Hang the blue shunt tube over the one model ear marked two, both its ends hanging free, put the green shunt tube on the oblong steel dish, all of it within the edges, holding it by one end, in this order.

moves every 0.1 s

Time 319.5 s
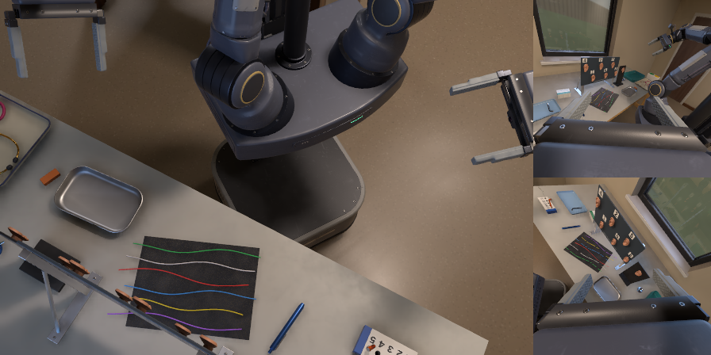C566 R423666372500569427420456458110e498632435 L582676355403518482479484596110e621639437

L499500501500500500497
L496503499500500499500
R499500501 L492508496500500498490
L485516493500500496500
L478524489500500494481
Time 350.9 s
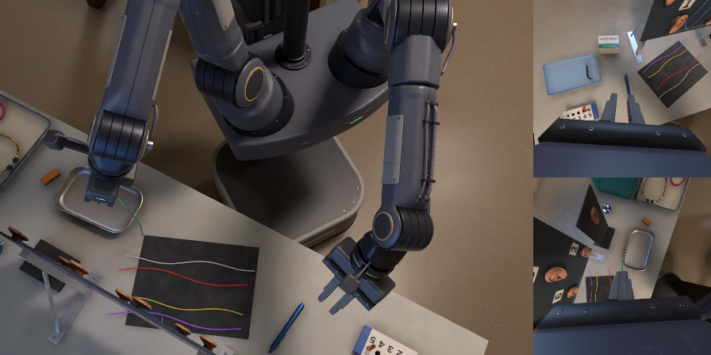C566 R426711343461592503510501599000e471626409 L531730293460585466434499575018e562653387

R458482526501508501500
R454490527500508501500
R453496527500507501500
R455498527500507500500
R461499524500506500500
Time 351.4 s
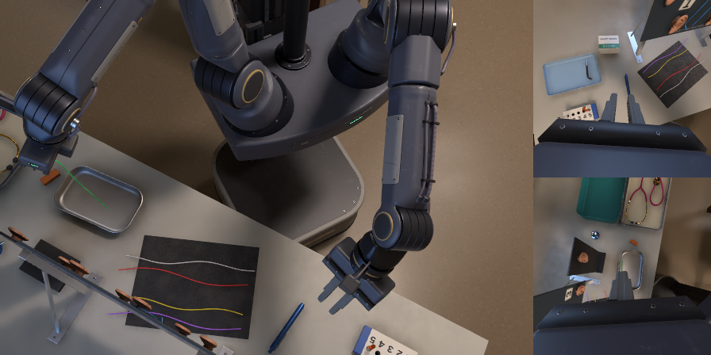C566 R402706356462592509524500597000e472626407 L531730293460585466434499575018e562653387

R467499520500505501500
R477499515500504501500
R486499510
R493499505
hold
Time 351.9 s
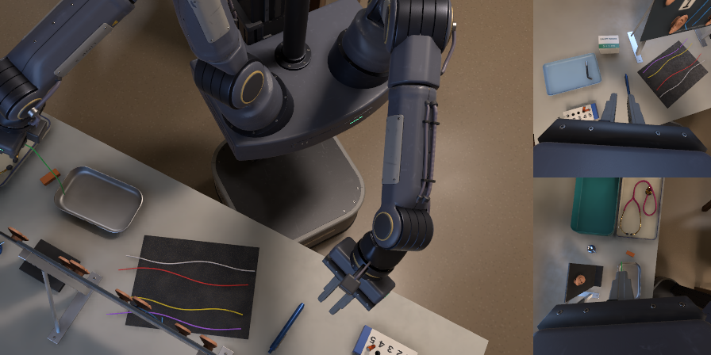C566 R390706362463592512530500595000e469626403 L531730293460585466434499575018e562653387

hold
hold
hold
hold
R501500501
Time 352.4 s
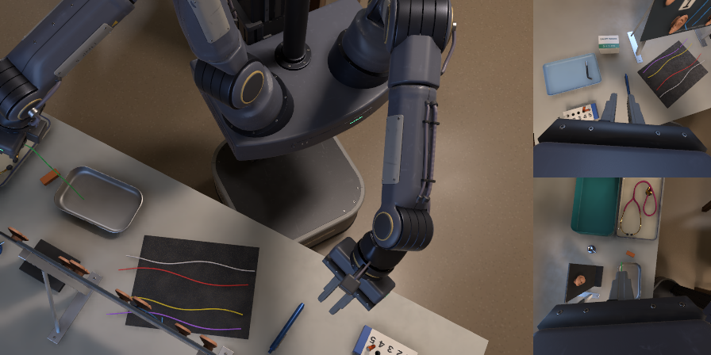C566 R390706362462592512530500595000e469626403 L531730293460585466434499575018e562653387

hold
hold
R501499502
hold
hold
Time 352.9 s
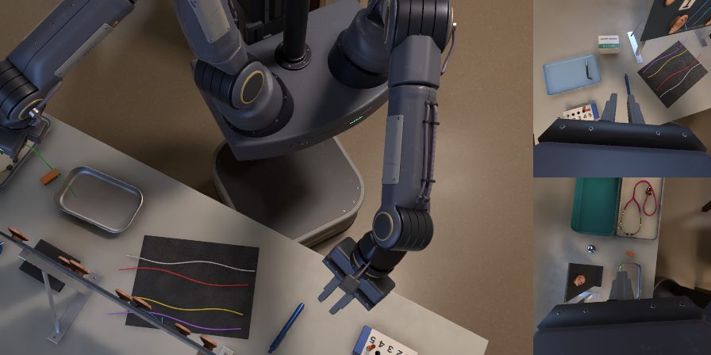C566 R390706362462592512530500596000e470626403 L531730293460585466434499575018e562653387

hold
hold
hold
hold
hold
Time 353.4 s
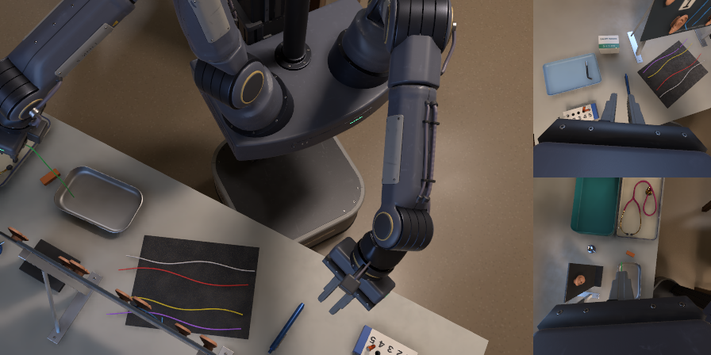C566 R390706362462592512530500596000e470626403 L531730293460585466434499575018e562653387

hold
hold
hold
hold
hold
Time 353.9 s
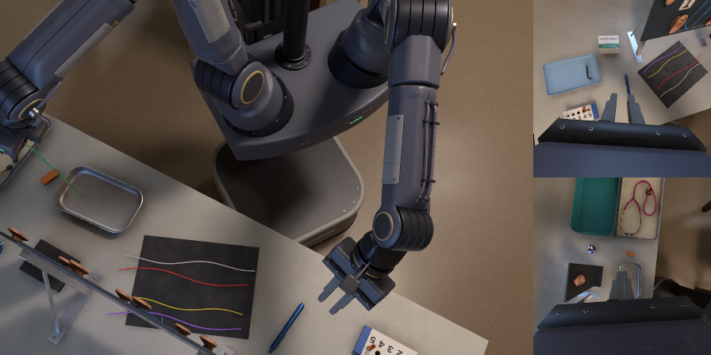C566 R390706362462592512530500596000e470626403 L531730293460585466434499575018e562653387

hold
R501507502
R502517503
R505528502500499501500
R510534499500498501500
